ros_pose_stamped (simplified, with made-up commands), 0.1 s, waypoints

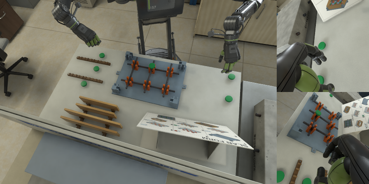R 297 -412 193, 0 0 -100, 51 86 0, 12, tips 17 28 106, 17 67 108, 7 43 74, -10 40 66, -21 39 60. L 488 286 105, 0 0 -100, -100 -3 0, 54, tips 15 -12 124, 24 -81 126, 6 -81 125, -10 -40 66, -21 -39 59. Base. Camera 995 -144 916, -45 -5 -89, 8 99 -9
right_pose: {position: {x: 0.2967, y: -0.4117, z: 0.1928}, orientation: {x: 0.262, y: 0.965, z: 0.000, w: 0.001}}
right_gripper: {position: 0.0120}
right_thumb: {thumb_x: 0.0172, thumb_y: 0.0278, thumb_z: 0.1065}
right_index: {index_x: 0.0175, index_y: 0.0665, index_z: 0.1076}
right_middle: {middle_x: 0.0067, middle_y: 0.0432, middle_z: 0.0741}
right_ring: {ring_x: -0.0099, ring_y: 0.0400, ring_z: 0.0661}
right_little: {little_x: -0.0215, little_y: 0.0388, little_z: 0.0596}
left_pose: {position: {x: 0.4882, y: 0.2857, z: 0.1055}, orientation: {x: -0.716, y: 0.698, z: 0.001, w: 0.001}}
left_gripper: {position: 0.0541}
left_thumb: {thumb_x: 0.0149, thumb_y: -0.0122, thumb_z: 0.1245}
left_index: {index_x: 0.0240, index_y: -0.0814, index_z: 0.1259}
left_middle: {middle_x: 0.0064, middle_y: -0.0813, middle_z: 0.1255}
left_ring: {ring_x: -0.0095, ring_y: -0.0405, ring_z: 0.0660}
left_little: {little_x: -0.0210, little_y: -0.0393, little_z: 0.0594}
base: {forward: 0.0000, left: 0.0000, turn_left: 0.000}

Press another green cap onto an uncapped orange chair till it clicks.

right_pose: {position: {x: 0.2967, y: -0.4125, z: 0.1923}, orientation: {x: 0.262, y: 0.965, z: 0.000, w: 0.001}}
right_gripper: {position: 0.0127}
right_index: {index_x: 0.0175, index_y: 0.0664, index_z: 0.1076}
right_middle: {middle_x: 0.0067, middle_y: 0.0432, middle_z: 0.0742}
right_ring: {ring_x: -0.0100, ring_y: 0.0402, ring_z: 0.0653}
right_little: {little_x: -0.0213, little_y: 0.0388, little_z: 0.0597}
left_pose: {position: {x: 0.5069, y: 0.3487, z: 0.0786}, orientation: {x: -0.742, y: 0.671, z: 0.000, w: 0.002}}
left_gripper: {position: 0.0545}
left_thumb: {thumb_x: 0.0150, thumb_y: -0.0122, thumb_z: 0.1245}
left_index: {index_x: 0.0239, index_y: -0.0823, index_z: 0.1258}
left_middle: {middle_x: 0.0065, middle_y: -0.0815, middle_z: 0.1255}
left_ring: {ring_x: -0.0095, ring_y: -0.0405, ring_z: 0.0652}
left_little: {little_x: -0.0216, little_y: -0.0393, little_z: 0.0595}
base: {forward: -0.0003, left: 0.0001, turn_left: 0.000}
